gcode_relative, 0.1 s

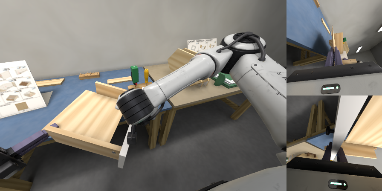R 460 -98 133, 66 -18 -73, 47 86 21, 19. L 467 252 120, 67 -74 -7, -9 -18 98, 4. Base. Camera 152 -26 469, 73 -23 -64, -30 -95 0

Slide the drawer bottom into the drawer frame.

T1 G91 G1 X0.0 Y0.0 Z0.0 A0.0 B0.0 C0.0 S0.0
T2 G91 G1 X-1.5 Y-3.8 Z-0.4 A0.0 B0.0 C0.0 S0.0
